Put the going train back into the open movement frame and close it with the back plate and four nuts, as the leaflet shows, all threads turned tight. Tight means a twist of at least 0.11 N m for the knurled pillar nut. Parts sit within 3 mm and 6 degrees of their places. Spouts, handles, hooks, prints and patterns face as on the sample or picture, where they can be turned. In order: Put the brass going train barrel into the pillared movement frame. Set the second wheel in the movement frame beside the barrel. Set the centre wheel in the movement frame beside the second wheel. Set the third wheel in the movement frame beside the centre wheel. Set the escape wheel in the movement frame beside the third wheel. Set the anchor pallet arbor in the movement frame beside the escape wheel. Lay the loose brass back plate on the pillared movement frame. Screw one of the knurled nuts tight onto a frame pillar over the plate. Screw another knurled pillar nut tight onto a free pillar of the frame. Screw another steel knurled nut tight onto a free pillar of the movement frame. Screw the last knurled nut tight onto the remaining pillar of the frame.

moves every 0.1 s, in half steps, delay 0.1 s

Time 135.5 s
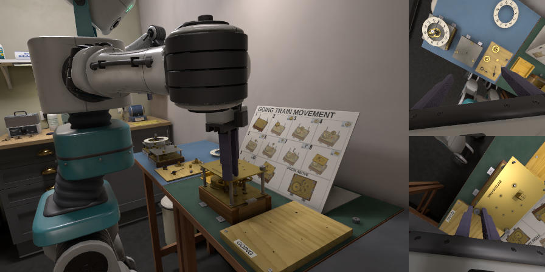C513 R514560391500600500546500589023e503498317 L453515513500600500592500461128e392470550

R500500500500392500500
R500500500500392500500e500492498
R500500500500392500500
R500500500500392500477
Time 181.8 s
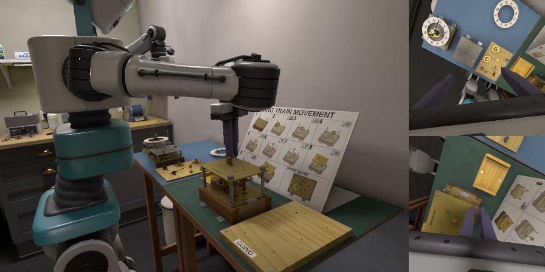C513 R519560435500600500583499555013e524504361 L453515513500600500592500461128e392470550

R500500500500606500500
R500500500500606502500e500500500
R500500500500606502500
R500500500500606500500
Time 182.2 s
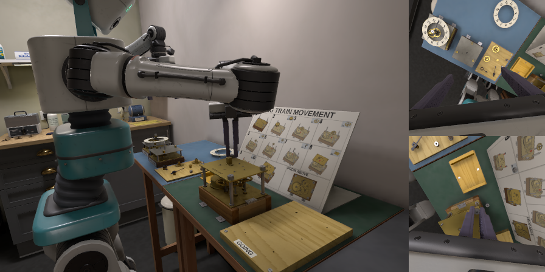C513 R519560435500600500597500477013e523505361 L453515513500600500592500461128e392470550

R500500500500606500500
R500500500500606502500
R500500500500606502500
R500500500500606500500e500502498
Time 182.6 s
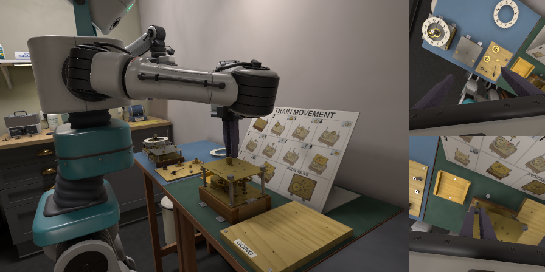C513 R519560435500600500559500419013e523506362 L453515513500600500592500461128e392470550

R500500500500606500500
R500500500500606500500
R500500500500608500500
R500500500500608500500
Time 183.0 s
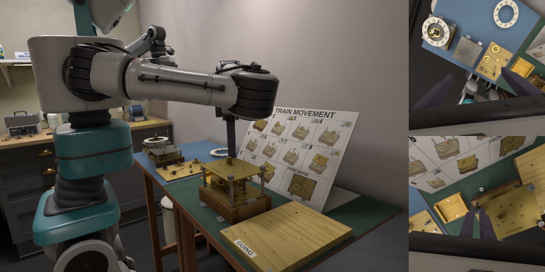C513 R519560435500600500483500401013e523507362 L453515513500600500592500461128e392470550

R500500500500604500500e500502498
R500500500500578500500
R500500500500546500500
R500500500500522500500
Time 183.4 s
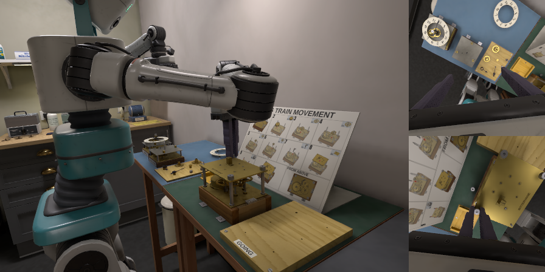C513 R519560435500600500427500432014e523508362 L453515513500600500592500461128e392470550

hold
hold
R500500500500522500500
R500500500500542500500
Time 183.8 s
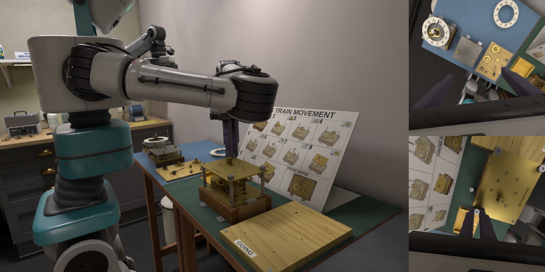C513 R519560435500600500421500438013e523509362 L453515513500600500592500461128e392470550

R500500500500544500500
R500500500500536500500
R500500500500522500500
hold
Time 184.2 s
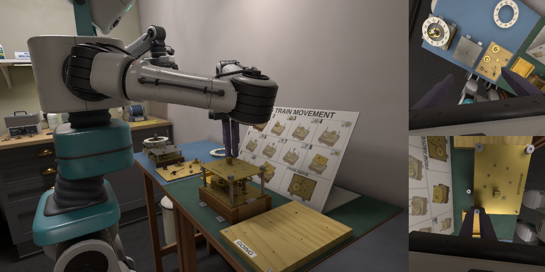C513 R519560435500600500407500462014e523510362 L453515513500600500592500461128e392470550

hold
R500500500500502500510
hold
hold
hold
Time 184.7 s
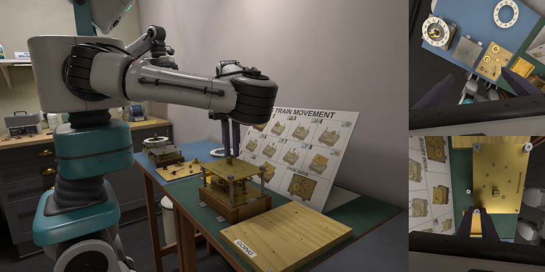C513 R519560435500600500407500464024e523510362 L453515513500600500592500461128e392470550

hold
hold
R500488500
R500472500500498500500
R502454500500486500500e508458500
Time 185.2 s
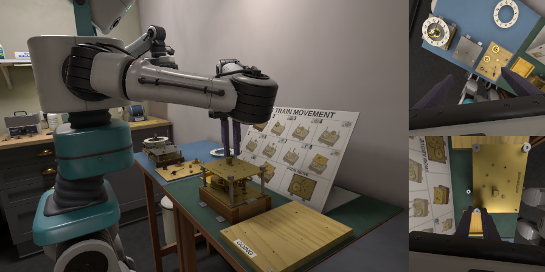C513 R519558435500600500407500464024e523509362 L453515513500600500592500461128e392470550

R502446500500470500500e510436498
R504460497500446500500e505446497
R505482497500424500500e502472498
R508496498500414500500e501490494
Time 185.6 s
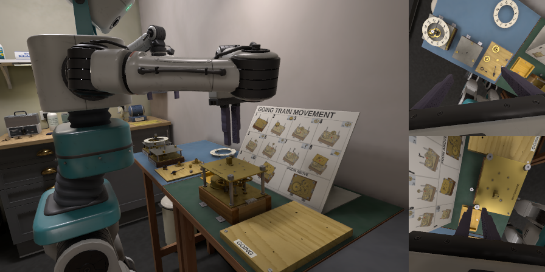C513 R520549435500600500423500437024e524499362 L453515513500600500592500461128e392470550

R508500498500412502500
R508500498500412500500
R507500496500412500500
R507500496500412500500
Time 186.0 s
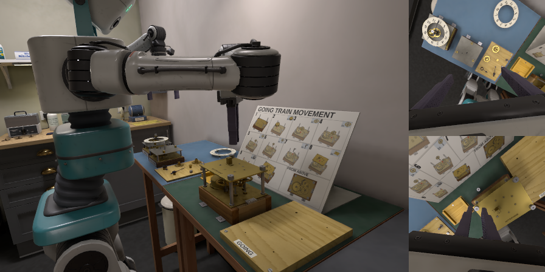C513 R522549435500600500479500402024e524498361 L453515513500600500592500461128e392470550

R508500498500412500500
R508500498500412500500
R508500498500412500500
R508500498500412498500e500496498
